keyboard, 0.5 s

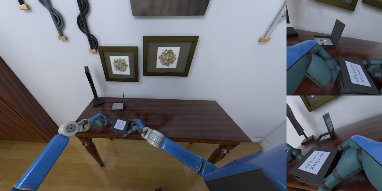R -106 538 398, -91 41 9, 10 0 99, 78, tips 15 -20 119, 16 104 124, 6 44 74. L -211 509 409, 82 57 8, 9 0 -100, 0, tips 21 -44 81, 17 -46 124, 6 -43 74. Base. Head -16 35. Camera 550, 0 58 81, 100 0 0

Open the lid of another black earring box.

R> x2 index -1 3 -1 L> d11 r31 s2 index -1 -2 1
